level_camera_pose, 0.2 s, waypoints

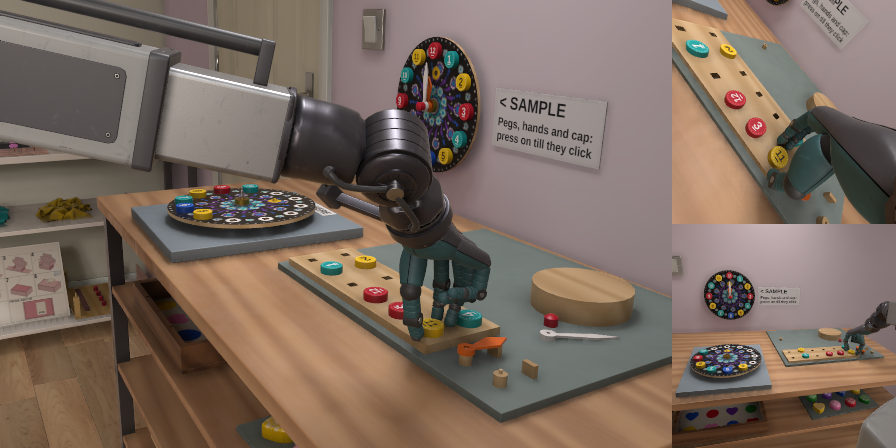R 112 315 716, -1 100 0, 65 0 76, 39, tips 15 21 122, 24 74 123, 6 74 123, -9 31 78, -18 33 70. Base. Camera 350, 1 27 96, 100 -2 0
R528579429499600500565500576039t500500500i500500500m500500500r500500500l500500500 B500500500

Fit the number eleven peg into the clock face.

R528579429499600500565500576038t500501500i500499500m500499500r500500499l500500501
